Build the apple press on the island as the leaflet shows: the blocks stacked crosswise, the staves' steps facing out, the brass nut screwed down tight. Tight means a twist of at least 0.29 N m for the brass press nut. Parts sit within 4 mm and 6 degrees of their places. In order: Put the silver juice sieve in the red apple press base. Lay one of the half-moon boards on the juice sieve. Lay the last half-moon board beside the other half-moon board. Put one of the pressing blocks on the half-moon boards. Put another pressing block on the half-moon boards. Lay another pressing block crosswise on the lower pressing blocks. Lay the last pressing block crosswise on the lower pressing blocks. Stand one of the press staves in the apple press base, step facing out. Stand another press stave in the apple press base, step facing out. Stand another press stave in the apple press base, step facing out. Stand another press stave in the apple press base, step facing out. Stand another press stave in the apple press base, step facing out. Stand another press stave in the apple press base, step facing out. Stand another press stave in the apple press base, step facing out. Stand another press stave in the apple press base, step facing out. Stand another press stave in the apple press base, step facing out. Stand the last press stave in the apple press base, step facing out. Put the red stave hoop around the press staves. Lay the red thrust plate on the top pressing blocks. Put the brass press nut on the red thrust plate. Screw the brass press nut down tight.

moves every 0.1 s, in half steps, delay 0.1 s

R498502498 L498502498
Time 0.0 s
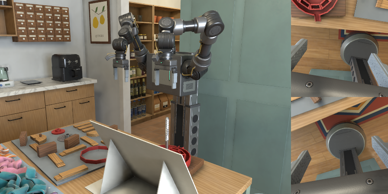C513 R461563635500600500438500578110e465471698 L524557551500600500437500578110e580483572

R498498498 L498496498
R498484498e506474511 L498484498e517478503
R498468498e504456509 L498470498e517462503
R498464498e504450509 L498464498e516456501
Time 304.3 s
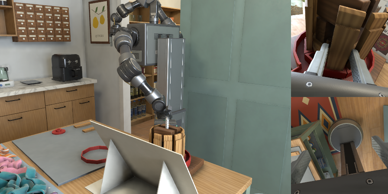C513 R442514767500600500571500571110e503420769 L524614526497526403400500503039e476541569

L498498511
L499492516
L498486521
L498478523
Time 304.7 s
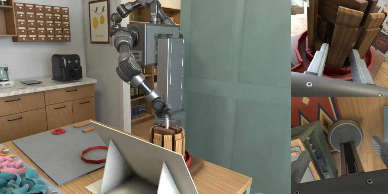C513 R442514767500600500571500571110e503420769 L524613529498527404400500502039e475540569

L498466521
L500452518
L501440514
L500434508
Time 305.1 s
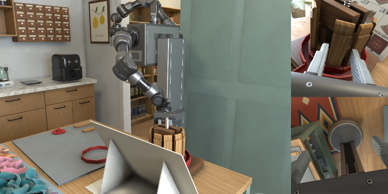C513 R442514767500600500571500571110e503420769 L524605534498527404400500502039e471538567

L498434502
L498442498
L498452498
L500466498
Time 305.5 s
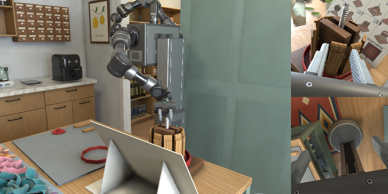C513 R441514767500600500571500571110e503420769 L524592535498527404400500502039e464534565

L499480496
hold
hold
hold
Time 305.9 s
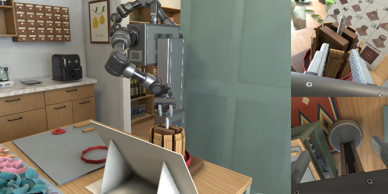C513 R442514767500600500571500571110e503420769 L524587535498527404400500502039e461532564

B499500501
B495500508
B486500521
R499500494 L503504495 B475499537
B466498551
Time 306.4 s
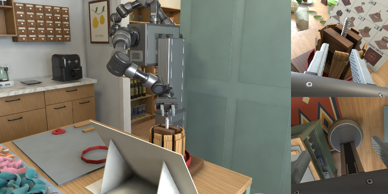C513 R440514765500600499569501573110e503420767 L529587534501526403400500499039e467532561

B459498562
R504498489 L507508493 B454497567
B450497573
R498502500 B451497572
